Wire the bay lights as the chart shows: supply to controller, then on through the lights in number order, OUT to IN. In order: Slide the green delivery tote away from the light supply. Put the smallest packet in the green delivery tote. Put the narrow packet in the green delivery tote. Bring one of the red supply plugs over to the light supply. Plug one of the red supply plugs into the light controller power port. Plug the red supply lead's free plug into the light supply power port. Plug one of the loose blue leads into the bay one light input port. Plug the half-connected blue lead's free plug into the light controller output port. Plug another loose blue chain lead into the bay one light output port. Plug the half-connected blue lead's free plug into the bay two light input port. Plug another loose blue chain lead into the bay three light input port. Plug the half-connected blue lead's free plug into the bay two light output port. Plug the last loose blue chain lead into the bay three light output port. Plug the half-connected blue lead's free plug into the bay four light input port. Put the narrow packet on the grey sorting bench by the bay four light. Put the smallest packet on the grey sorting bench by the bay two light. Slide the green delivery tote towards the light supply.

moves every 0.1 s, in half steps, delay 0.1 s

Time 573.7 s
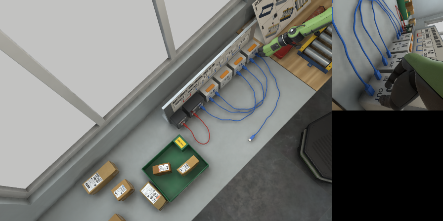C569 R578879470464578551426509434008t515530624i515564626m507543572r490540566e663785466

R520472454519514488500m500501502
R520476463520516498500
R518474474520518505500
R514472485518516509500
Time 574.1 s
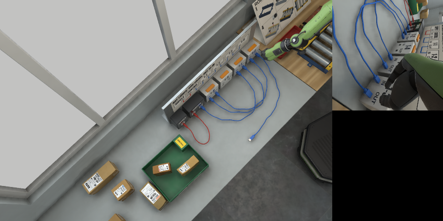C569 R582873462475572564420522444009t515530624i515564626m507544574r490540566e654773464

R510474492515514509500
R508476495514512508500
R509480496512510507500
R507488497507506504500
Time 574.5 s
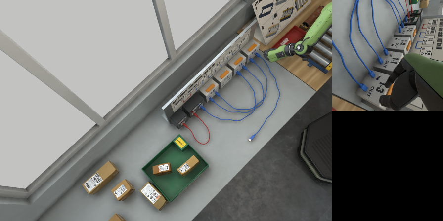C569 R584867461477563574414522454009t515530624i515564626m507544574r490540566e652772464

hold
hold
hold
hold
Rt500496501i500506501
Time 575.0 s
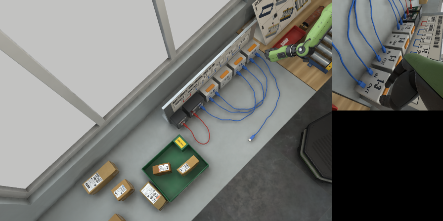C569 R585867461478562575413522456009t515530624i515564626m507544574r490540566e653772464

Rt500483503i499520502
Rt500469501i499532500
Rt500466498i500532497
Rt500475496i501521496
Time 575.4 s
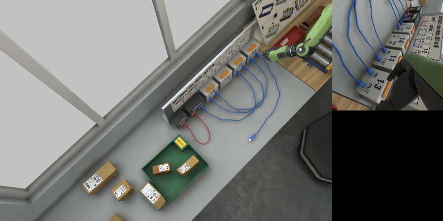C569 R585867461478562575413522456054t515501626i514596626m507544574r490540566e653772464

hold
hold
hold
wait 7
R501504503493506503500t500511502i500490502
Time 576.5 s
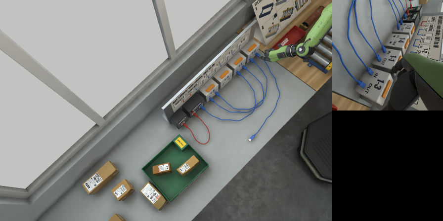C569 R585867461478562575413522456071t515488623i515605624m507544574r490540566e653772464

R501508503487512506500t500516501i500483499
R501512505480518509500t500516497i500485497
R500514507477522512500t500512491i500488488
R498514511476526513500t501512483i501489484
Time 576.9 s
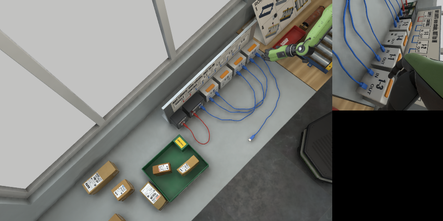C569 R585869461482568571408513463045t515506622i515587622m507544574r490540566e658777466

R497512512477528514500i501490488
R497506512482528515500t501511491i501490494
R496502514484530516500t501511497i501491499
R495498516484530516500t501506500i501495500
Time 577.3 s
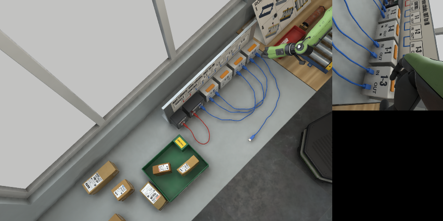C569 R585871464487577563402499481024t516519607i517572608m507544574r490540566e662784466

R494496518485530517500t500501500i500497500
R494492518485530517500t500499500
R497494517484532519500t500500499
R498492520487532518500i500498499
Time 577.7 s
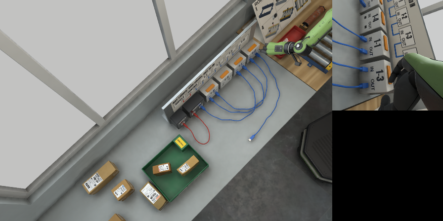C569 R584871467491582556401486504018t517523607i517568608m507544574r490540566e663786466

R499492518487530518500t500506499i501493498m500500498r500500499
R499490518489530519500t500501500i500499500m499500500r500500501
R499490518488530521500t501506499i501496499m500500498r500500499
R499490518488530521500t500500501i499504501m500500501r500500501
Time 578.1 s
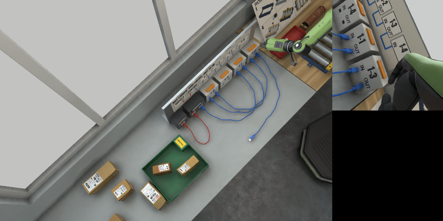C569 R584870471491586550407474527013t517526606i518565607m506544573r490540566e664788466

R500490519489530522500
R500490519489530522500
R500490519489530522500
R502490520489530522500
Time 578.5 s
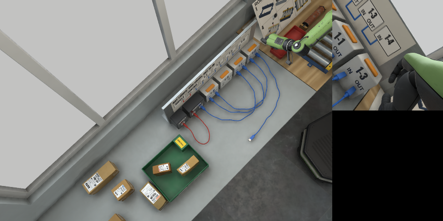C569 R584868474488588545420464548014t517527607i517568608m506544574r490540566e665790465

R505492519489530522500
R505490519491528523500
R503490518492528521500
R503490518492526521500
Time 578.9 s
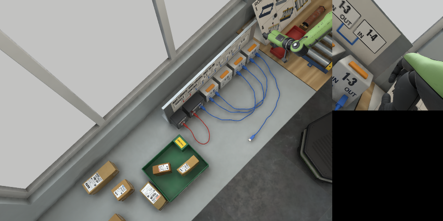C569 R584866478483589542438457566014t517526607i517568608m506544574r490540566e666793465

R503492518494524518500
R504494516496518514500
R504496509497512510500
R504496505500506504500
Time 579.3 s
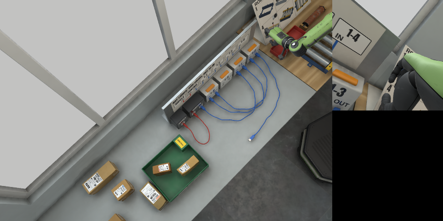C569 R585865482478588541455453576014t517526607i517568608m506544574r490540566e666795464

hold
hold
R498500499500500500500
hold
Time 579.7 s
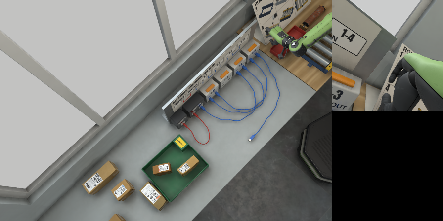C569 R585865482478588542457453577014t517526607i517568608m506544574r490540566e666795464

R500500500
B500500501
B499500506
B497500516
B495500528
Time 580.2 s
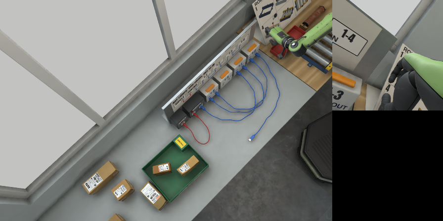C569 R584865481478588541456453576014t517526607i517568608m506544574r490540566e664795463

R499498497 B493500540
B492500550
R499498497 B490499559
R499500497 B489499567
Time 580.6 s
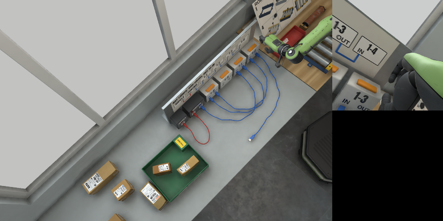C569 R573865464473588538447453570014t517526607i517568608m506544574r490540566e654795455

B488499574
R501500498 B487499577
R499498497 B486499581
B486499582
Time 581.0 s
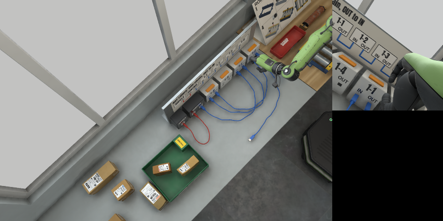C569 R559865430465588532433453558014t517526607i517568608m506544574r490540566e639795439

B487499582
B488499579
B488499575
B489499570
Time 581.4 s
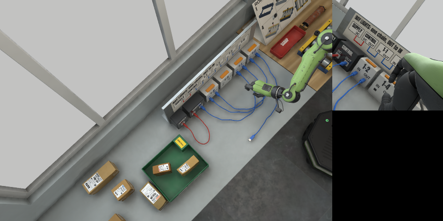C569 R552865392459588523422453541014t517526607i517568608m506544574r490540566e628795419

B490499563
R501500503 B491499553
B493499544
B495499532
